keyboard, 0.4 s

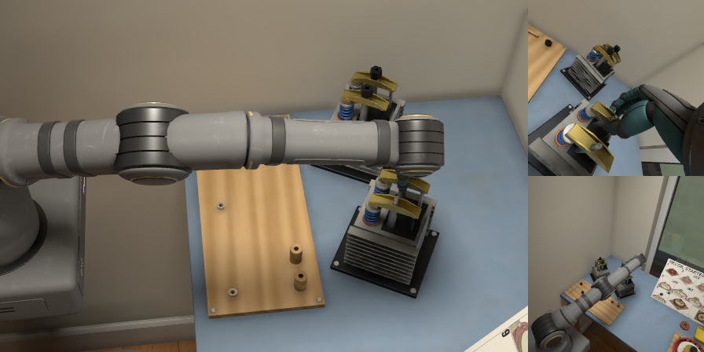R 207 920 766, -1 100 0, 34 0 94, 13, tips 13 27 104, 20 53 105, 6 52 105. Base. Camera 1071, 0 77 64, 100 0 0

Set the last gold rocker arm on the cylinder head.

> f2 s1 q1 x13
